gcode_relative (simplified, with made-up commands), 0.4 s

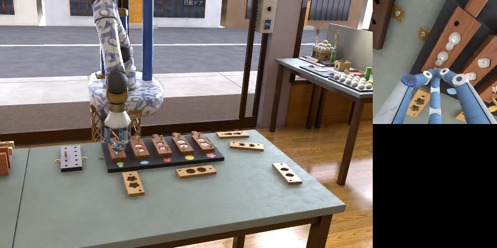R 481 -72 63, 0 0 -100, 0 100 0, 0, tips 0 -6 147, 6 2 147, -5 3 146. Base. Camera 1715 -233 664, -88 30 -37, 30 95 5

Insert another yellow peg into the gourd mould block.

G91 G1 X-9.0 Y-29.4 Z21.1 A0.0 B0.0 C0.0 S7.9
M100 (thumb) 0.0 -10.1 0.7
M100 (index) 8.4 5.1 0.9
M100 (middle) -9.5 5.1 1.6
